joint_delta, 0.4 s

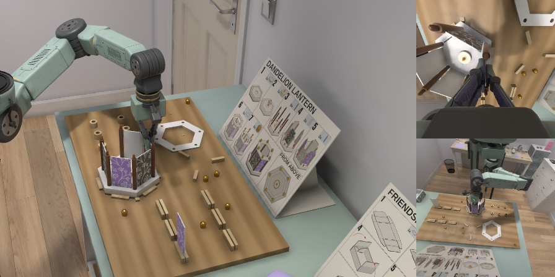R joints -30 102 72 118 71 99 15, 567 -212 135, 0 -1 -100, 95 -30 0, 1. Torso joints 607. Base. Camera -122 -1272 1054, 53 62 -58, 78 -62 5

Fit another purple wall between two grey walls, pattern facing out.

R500499502502503498499530
